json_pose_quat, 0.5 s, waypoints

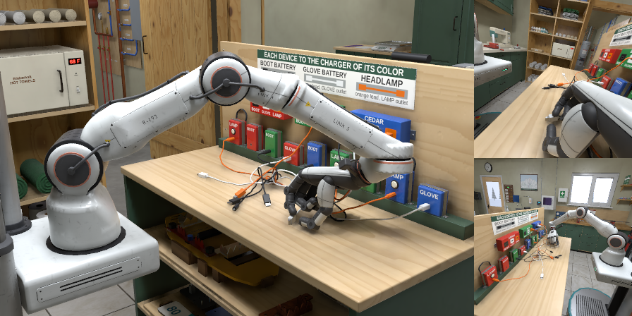R 531 -163 10, -42 24 -88, 9 97 22, 9, tips 24 44 155, 25 86 154, 9 61 105, -14 57 94, -30 55 84. Base. Camera -312 -1111 570, 55 78 -30, 81 -58 -2
{"arm": {"position": [0.531, -0.163, 0.010], "rotation": [0.219, -0.020, -0.969, -0.118], "gripper": 0.009, "thumb": [0.024, 0.044, 0.155], "index": [0.025, 0.086, 0.154], "middle": [0.009, 0.061, 0.105], "ring": [-0.014, 0.057, 0.094], "little": [-0.030, 0.055, 0.084]}, "base": [0.000, 0.000, 0.000]}

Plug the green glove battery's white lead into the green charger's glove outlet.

{"arm": {"position": [0.550, -0.149, 0.015], "rotation": [0.225, -0.038, -0.973, -0.048], "gripper": 0.024, "thumb": [0.024, 0.039, 0.155], "index": [0.022, 0.106, 0.161], "middle": [0.009, 0.062, 0.106]}}
